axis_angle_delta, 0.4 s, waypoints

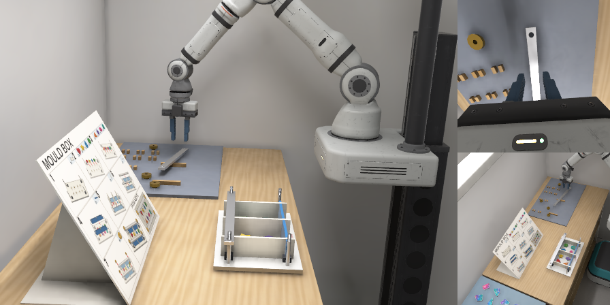R 611 -117 78, -1 0 -100, -99 14 1, 32. Base. Camera 431 1721 537, 1 -96 -27, -100 -2 4

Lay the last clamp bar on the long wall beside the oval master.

position: 0.9 6.3 -0.8; rotation: 0.96 -0.22 -0.18 3.5; gripper: 3.3
base: 0.0 0.0 0.0
